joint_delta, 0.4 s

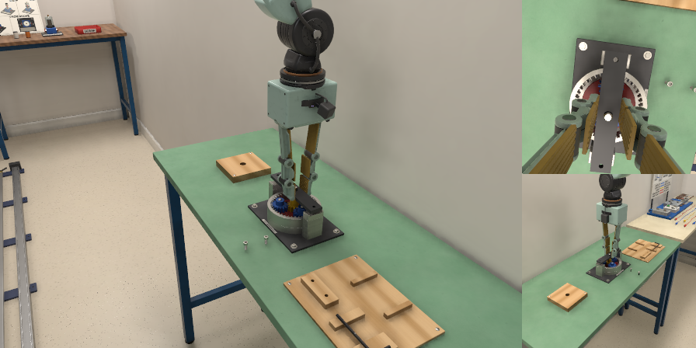R joints 17 44 96 0 40 -99, 815 -239 100, 0 0 -100, -99 14 0, 29. Torso joints 155. Base. Camera 256 -854 575, 52 71 -47, 80 -59 0

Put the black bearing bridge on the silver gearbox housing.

R500504501500495500471 B500500500
